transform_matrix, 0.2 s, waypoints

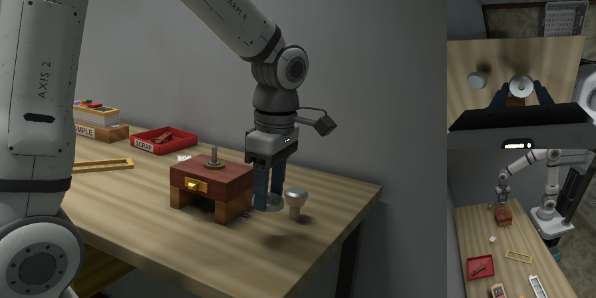R 420 -143 82, 0 1 -100, -100 -4 0, 54. Camera -210 -453 393, 80 51 -31, 55 -83 4
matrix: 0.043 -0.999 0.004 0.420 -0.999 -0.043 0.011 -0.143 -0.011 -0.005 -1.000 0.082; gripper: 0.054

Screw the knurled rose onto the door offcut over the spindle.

matrix: 0.414 -0.910 -0.012 0.433 -0.910 -0.414 0.007 -0.108 -0.012 0.008 -1.000 0.123; gripper: 0.040
